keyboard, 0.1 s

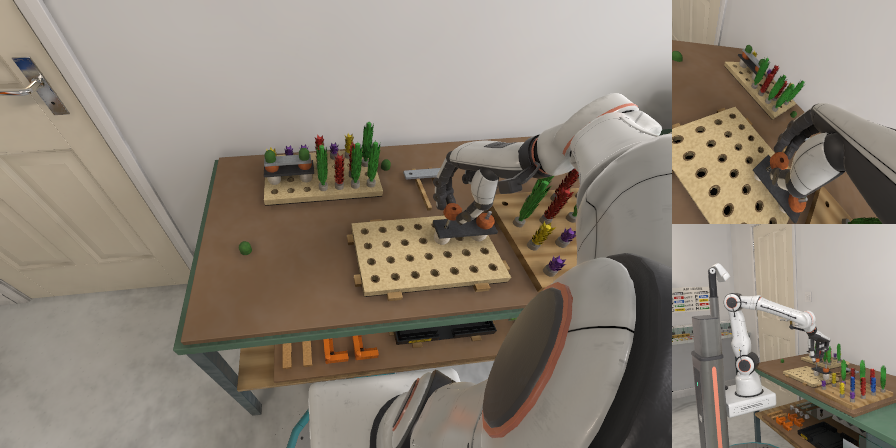R 249 481 458, -4 100 2, -44 -4 90, 26, tips 21 40 177, 34 88 178, 9 87 177, -14 61 79, -31 60 72. Base. Camera 629, 0 76 65, 100 0 0

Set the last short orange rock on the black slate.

> a1 f1 x15
